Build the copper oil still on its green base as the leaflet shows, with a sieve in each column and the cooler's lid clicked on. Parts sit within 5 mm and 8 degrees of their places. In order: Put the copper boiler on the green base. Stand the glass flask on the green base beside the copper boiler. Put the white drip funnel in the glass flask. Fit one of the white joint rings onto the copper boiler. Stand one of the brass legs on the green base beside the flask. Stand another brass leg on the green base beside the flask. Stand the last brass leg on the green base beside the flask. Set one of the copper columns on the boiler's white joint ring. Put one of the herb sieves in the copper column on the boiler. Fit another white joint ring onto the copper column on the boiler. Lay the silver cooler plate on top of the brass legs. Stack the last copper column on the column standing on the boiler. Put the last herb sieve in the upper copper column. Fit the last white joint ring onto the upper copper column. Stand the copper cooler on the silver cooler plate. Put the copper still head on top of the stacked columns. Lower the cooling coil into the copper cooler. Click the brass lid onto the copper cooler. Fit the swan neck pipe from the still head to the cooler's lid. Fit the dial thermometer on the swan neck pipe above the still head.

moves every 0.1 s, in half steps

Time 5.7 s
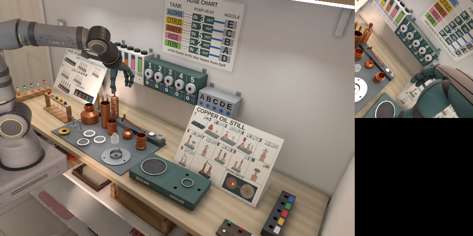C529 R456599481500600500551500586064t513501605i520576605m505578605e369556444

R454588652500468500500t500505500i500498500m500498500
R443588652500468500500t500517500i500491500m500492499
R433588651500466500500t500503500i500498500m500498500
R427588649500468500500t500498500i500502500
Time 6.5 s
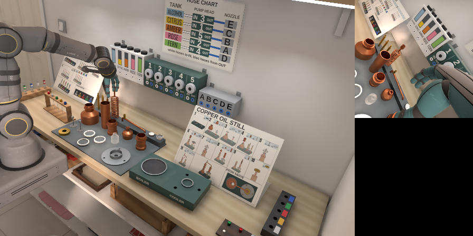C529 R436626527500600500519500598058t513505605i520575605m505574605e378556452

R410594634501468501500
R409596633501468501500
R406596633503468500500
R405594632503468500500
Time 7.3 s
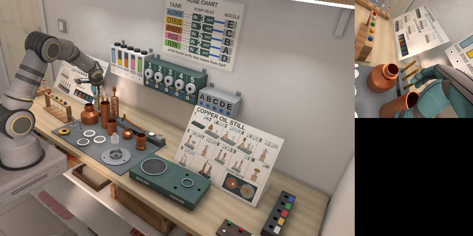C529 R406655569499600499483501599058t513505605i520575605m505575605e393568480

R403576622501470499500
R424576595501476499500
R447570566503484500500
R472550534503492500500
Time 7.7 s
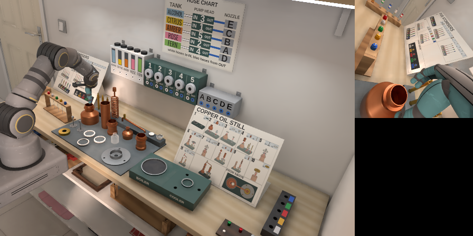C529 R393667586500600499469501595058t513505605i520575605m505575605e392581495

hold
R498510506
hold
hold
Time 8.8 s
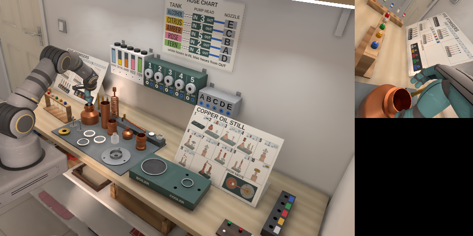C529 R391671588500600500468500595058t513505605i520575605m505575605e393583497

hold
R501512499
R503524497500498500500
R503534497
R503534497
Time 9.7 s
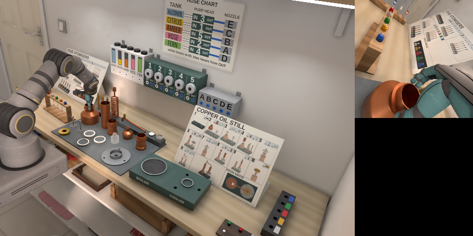C529 R391677587500600500467500594058t513505605i520575605m505575605e395587499

hold
Rt500502500i500497500m500497500
Rt500504500i500495500m500495500
Rm500495500
Rt500504500i500495500m500495500
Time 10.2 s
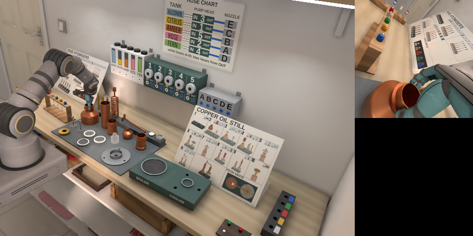C529 R391677587500600500467500594051t513507605i520571605m505571605e395587499

Rt500504500i500495500m500495500
Ri500495500m500495500
Rt500504500i500495500m500499500
Rt500499500i500495500
Rt500504500i500498500m500497500
Rt501513498i500494499m500492498
Rt501523495i499490498m500489497
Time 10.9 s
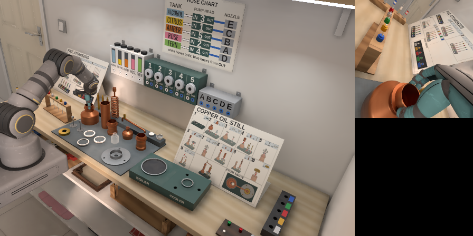C529 R391677587500600500467500594042t513512604i520564605m505568605e395587499

Rt502525495i499488498m500487497
Rt502525494i499487497m499485496
R503500500499500501500
hold
Rt502525494i498486497m500490497
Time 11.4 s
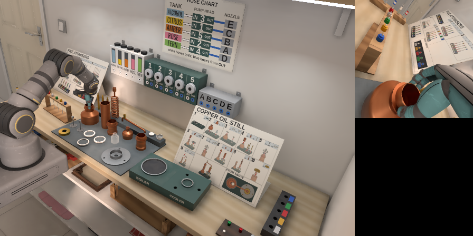C529 R391677587500600500467500594039t513513604i521564605m505564605e395587499

hold
hold
R501470499
R501438499
R501388499
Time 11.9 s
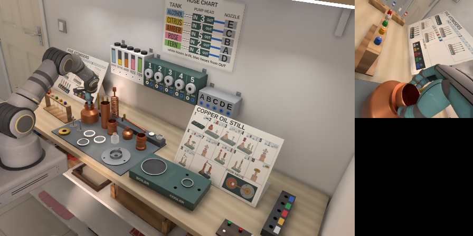C529 R392672587500600500467500594039t513513604i520564605m505564605e394585498

R504350496
R509324490500502500500
R517316481500506500500
R532328467500510500500
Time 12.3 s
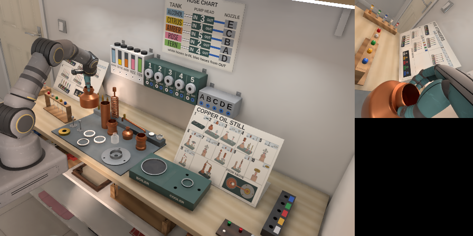C529 R393646586500600500468500595039t513513604i520564605m505564605e390575491

R547354450500514500500
R571400426500520500500
R592444405500524500500
R612480386500530500500
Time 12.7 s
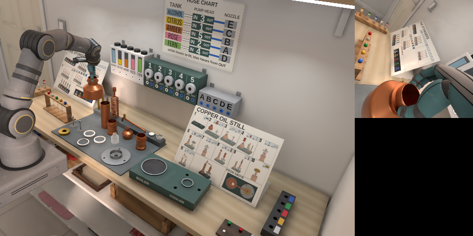C529 R404631574500600501478499598039t513513604i520564605m505564605e388566479

R624502372499534501500
R631514365499536501500
R633516362497536500500
R633520362499536499500
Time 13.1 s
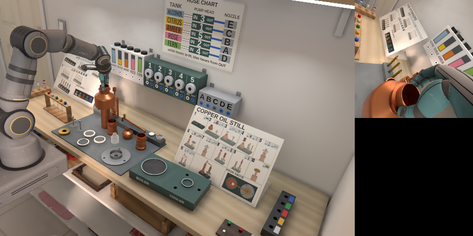C529 R424633554499600500498500600039t513513604i520564605m505564605e388560467

R633524362499538499500
R630532362500538500500
R631540365500536500500
R629550366500536500500
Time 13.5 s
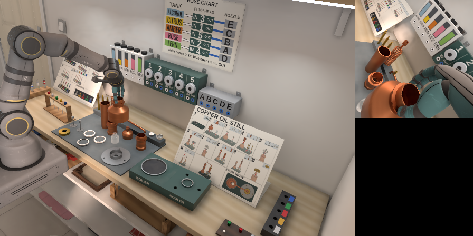C529 R445639532500600501518499598039t513513604i520564605m505564605e389559461

R628556368497536500500
R626560366497536500500
R625560368499536499500
R626554366500536500500
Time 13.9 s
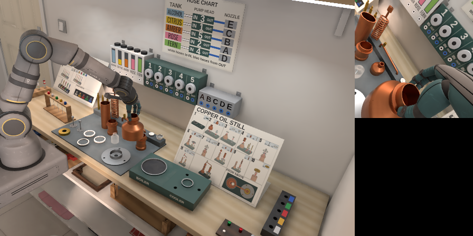C529 R465648512500600500537500593039t513513604i520564605m505564605e396561459

R629546366500536500500e566530497
R625538368500534500500
R616532378499532499500
R592538402499526499500
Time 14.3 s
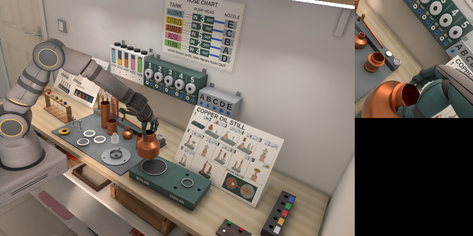C529 R485655491499600501553500585039t513513604i520564605m505564605e407566458

R562544432499518499500
R535536464
hold
hold
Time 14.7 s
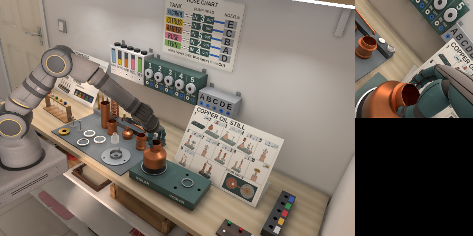C529 R491660485499600500558500582039t513513604i520564605m505564605e413570457

R501500499500502500500
hold
hold
hold
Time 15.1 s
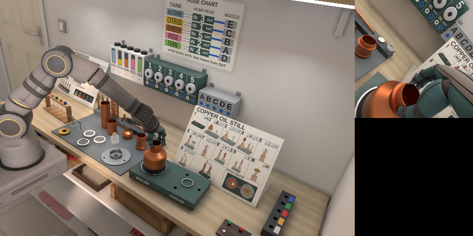C529 R491661485499600500559500581039t513513604i520564605m505564605e413570457

R499500501
R500504503
R500508503499500499500
R501508501
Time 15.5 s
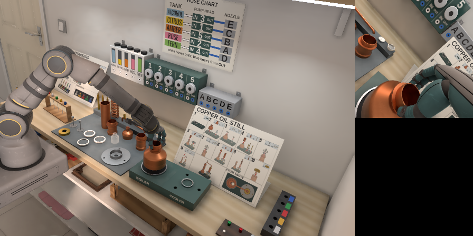C529 R491662485499600500559500581039t513513604i520564605m505564605e414571457

R500508500
R499508501
R499510501
R499510501
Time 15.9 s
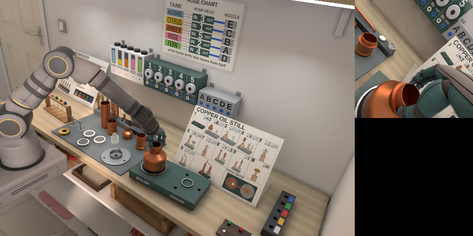C529 R491664485500600500559500581039t513513604i520564605m505564605e414571457

R500512500
R500512500
R500512500
R500510500
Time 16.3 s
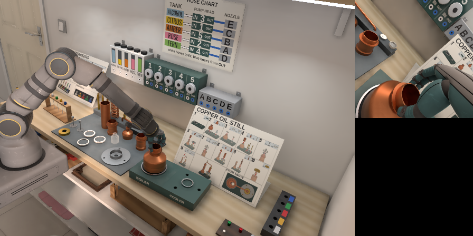C529 R491666485500600500559500581039t513513604i520564605m505564605e415572457

R500510500
R500510500
hold
hold
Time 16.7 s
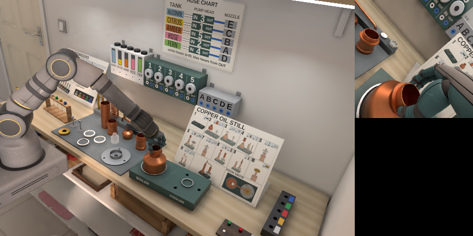C529 R491668485500600500559500581039t513513604i520564605m505564605e416573457

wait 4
R499498501
hold
hold
R499500501t501513498i499493499m500495499
Rt501500500i500499500m500499500
Rt500499500i500501500m500501500
Rt500499500i500502500m500502500
Rt500499500i500502500m500502500
Rt500498500i500503500m500503500
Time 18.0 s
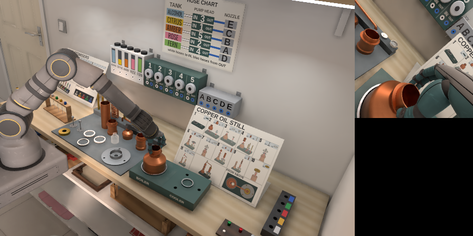C529 R491668485500600500559500581045t513510605i520567605m505567605e416573457

Rt500492500i500507500m500509500
R500500500t500494500m500510500
Rt500496500
Rm500501500
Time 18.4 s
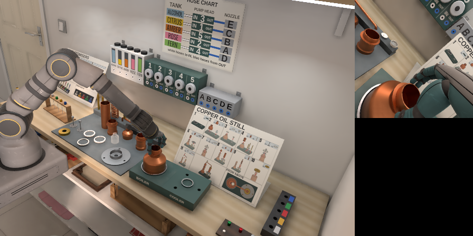C529 R491668485500600500559500581058t513504605i520573605m505575605e416573457

Rt500501500
Rm500498500
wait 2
R500474500t500502500i500498500m500499500
R496450504500498500500t501510500i500495500m500495500
R483446517500492500500t500503500i500498500m500498500
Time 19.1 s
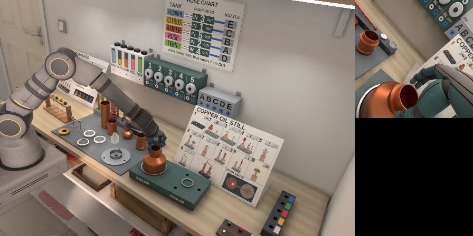C529 R490665485500600500558500581053t513507605i520571605m505573605e415572457

R465464536500482500500t500499500i500501500
R440502562500468500500i500502500
R417534587500456500500
R396548608500446500500
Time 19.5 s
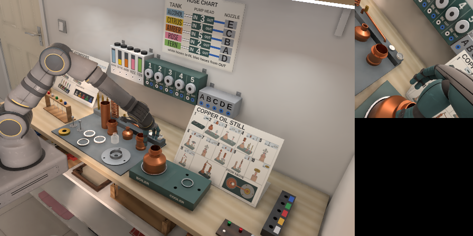C529 R483663493500600500547500589053t513507605i520572605m505572605e411569458

R381548622500440500500
R375546629500436500500
R372546632500436500500
R372546632501434501500
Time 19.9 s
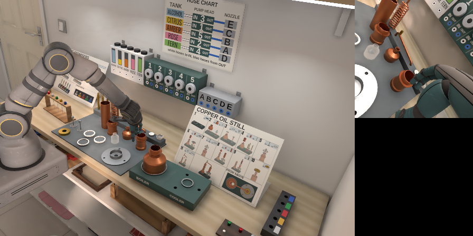C529 R464670513501600499515500599053t513507605i520572605m505572605e411570463

R371544631500434503500
R376536625500438503500e499528561
R385530615501442501500e497528564
R410536589501456501500e503532554
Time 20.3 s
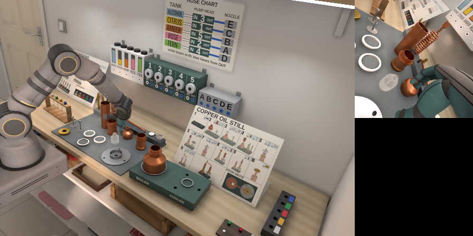C529 R444677533500600499480501598053t513507605i520572605m505572605e411574472

R440544562500470500500
R467536535500484500500
R485522516
hold
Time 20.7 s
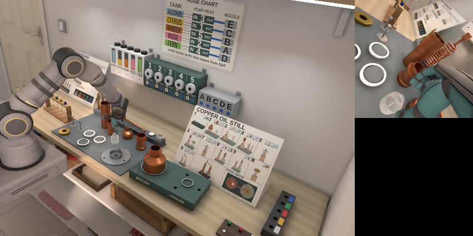C529 R437682541500600499468501595053t513507605i520572605m505572605e413578477

hold
hold
hold
hold
R500524497501498501500
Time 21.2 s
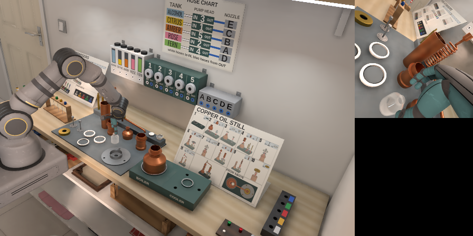C529 R436683541500600500467500594053t513507605i520572605m505572605e413579477

R500548494
R500566494
R500566497
R499550499
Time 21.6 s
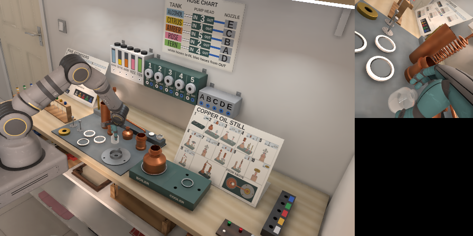C529 R436691540500600500466500594053t513507605i520572605m505572605e417584478

R500528500
hold
hold
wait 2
Rt500504500i500495500m501495500
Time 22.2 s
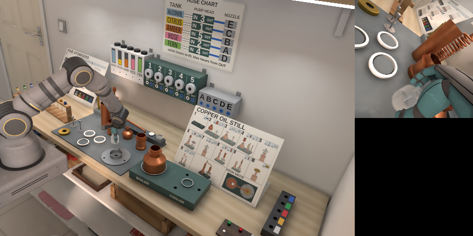C529 R436695541500600500466500594053t513507605i520572605m505572605e419586478

hold
Rt500504500i500495500m500495500
Rt500504500i500495500m500495500
Rt500504500i500495500m500495500
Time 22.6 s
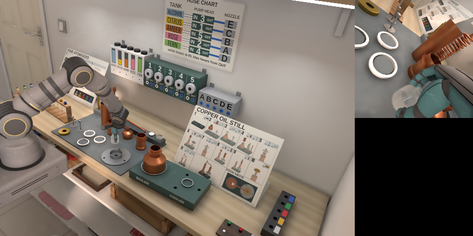C529 R436695540500600500466500594043t513511605i520566605m505566605e419586478

Rt500504500i500495500m500495500
Rt500504500i500495500m500495500
Rt500501500i500495500m500495500
Rt500502500i500499500m500499500
Rt500508499i499498499m500498499
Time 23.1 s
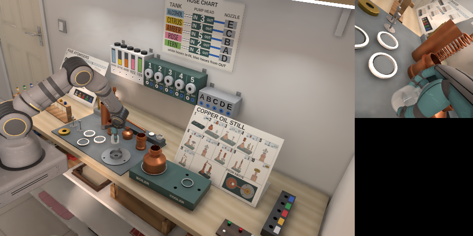C529 R436695540500600500466500594036t513513605i520561605m506561605e419586478

Rt501514498i499496499m500497499
Rt501515497i499494499m500495498
Rt501515497i499492499m500492498
hold
hold
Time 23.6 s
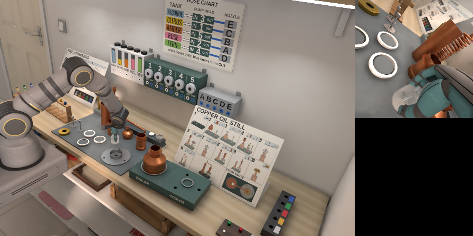C529 R436695540500600500466500594034t513515604i520561605m506561605e419586478

R500474500
R504448498500502500500
R519426485500508500500
R540420466500518500500
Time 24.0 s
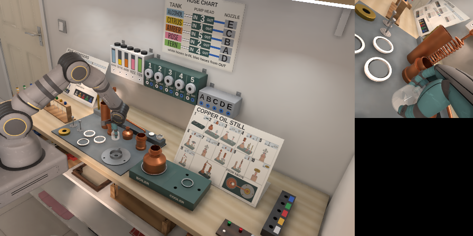C529 R437687539500600500469500595034t513515604i520561605m506561605e417582477

R570422439500532500500
R597426418500542500500
R613426402500550500500
R621424396500552500500
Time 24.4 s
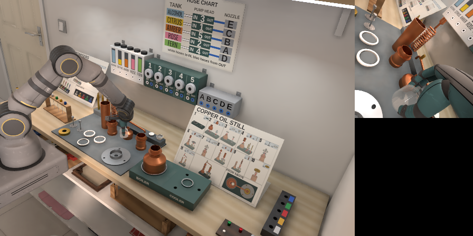C529 R450677529500600501487499599034t513515604i520561605m506561605e413574469

R621418396500554500500
R621414396500554500500
R618412396500554500500
R620414395499554501500
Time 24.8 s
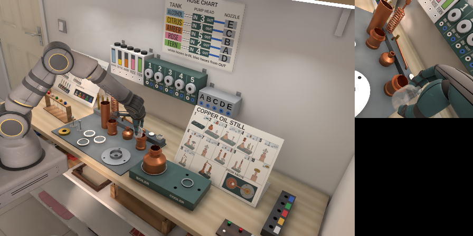C529 R469664513500600501516499599034t513515604i520561605m506561605e410569462

R624422393500554500500e498494485
R627436390500556500500
R631456389500558500500
R632478387500560500500
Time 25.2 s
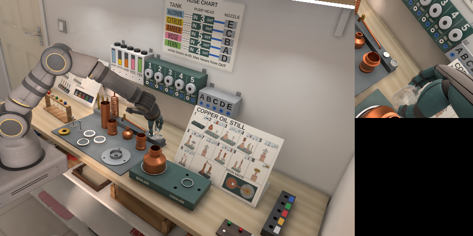C529 R491653493500600501549499587034t513515604i520561605m506561605e412570460

R632506387499558499500
R631534389499558499500
R624564393499556499500
R617586401499552499500
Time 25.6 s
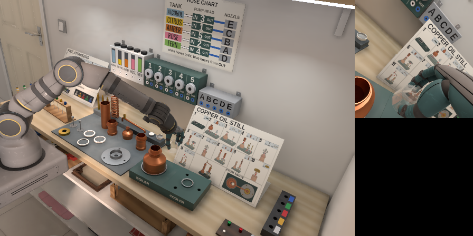C529 R511658476499600500573500568034t513515604i520561605m506561605e421578458

R604606410500546497500
R589618424500540497500
R566612444500530497500
R543596463500520497500
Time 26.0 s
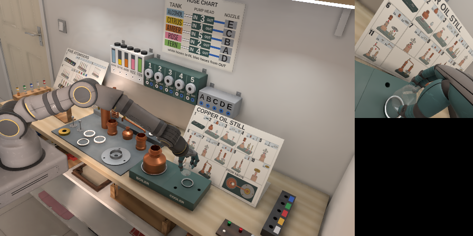C529 R525675464499600500586500551034t513515604i520561605m506561605e432594455

R522564482
hold
R503514500
hold
